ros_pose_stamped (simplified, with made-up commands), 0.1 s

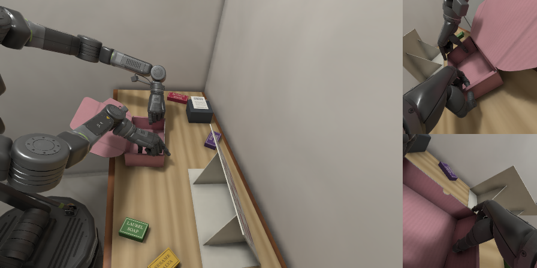R 523 127 64, 28 -11 -96, 96 4 27, 69, tips 25 -9 124, 15 105 124, 6 44 75, -10 40 66, -22 39 60. L 484 333 55, -1 -6 -100, -10 99 -6, 1, tips 19 -34 105, 19 -55 108, 7 -45 63, -10 -42 56, -22 -41 51. Base. Camera 576 -462 716, 14 75 -65, 98 -2 19
right_pose: {position: {x: 0.5231, y: 0.1272, z: 0.0643}, orientation: {x: 0.689, y: 0.709, z: 0.059, w: 0.138}}
right_gripper: {position: 0.0687}
right_thumb: {thumb_x: 0.0248, thumb_y: -0.0092, thumb_z: 0.1238}
right_index: {index_x: 0.0150, index_y: 0.1054, index_z: 0.1238}
right_middle: {middle_x: 0.0057, middle_y: 0.0436, middle_z: 0.0750}
right_ring: {ring_x: -0.0100, ring_y: 0.0399, ring_z: 0.0659}
right_little: {little_x: -0.0216, little_y: 0.0390, little_z: 0.0598}
left_pose: {position: {x: 0.4843, y: 0.3333, z: 0.0554}, orientation: {x: 0.052, y: -0.998, z: 0.031, w: 0.008}}
left_gripper: {position: 0.0008}
left_thumb: {thumb_x: 0.0185, thumb_y: -0.0341, thumb_z: 0.1051}
left_index: {index_x: 0.0192, index_y: -0.0547, index_z: 0.1077}
left_middle: {middle_x: 0.0068, middle_y: -0.0452, middle_z: 0.0629}
left_ring: {ring_x: -0.0100, ring_y: -0.0425, ring_z: 0.0562}
left_little: {little_x: -0.0217, little_y: -0.0414, little_z: 0.0509}
base: {forward: 0.0000, left: 0.0000, turn_left: 0.000}

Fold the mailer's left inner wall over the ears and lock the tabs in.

right_pose: {position: {x: 0.5295, y: 0.1170, z: 0.0645}, orientation: {x: 0.698, y: 0.706, z: 0.021, w: 0.118}}
right_gripper: {position: 0.0653}
right_thumb: {thumb_x: 0.0041, thumb_y: -0.0064, thumb_z: 0.1218}
right_index: {index_x: 0.0149, index_y: 0.1054, index_z: 0.1239}
right_middle: {middle_x: 0.0056, middle_y: 0.0439, middle_z: 0.0755}
right_ring: {ring_x: -0.0094, ring_y: 0.0403, ring_z: 0.0656}
right_little: {little_x: -0.0213, little_y: 0.0389, little_z: 0.0598}
left_pose: {position: {x: 0.4818, y: 0.3341, z: 0.0453}, orientation: {x: 0.052, y: -0.998, z: 0.029, w: 0.012}}
left_gripper: {position: 0.0000}
left_thumb: {thumb_x: 0.0194, thumb_y: -0.0443, thumb_z: 0.0984}
left_index: {index_x: 0.0227, index_y: -0.0358, index_z: 0.0949}
left_middle: {middle_x: 0.0068, middle_y: -0.0452, middle_z: 0.0628}
left_ring: {ring_x: -0.0101, ring_y: -0.0428, ring_z: 0.0561}
left_little: {little_x: -0.0214, little_y: -0.0414, little_z: 0.0509}
base: {forward: 0.0001, left: 0.0001, turn_left: 0.000}
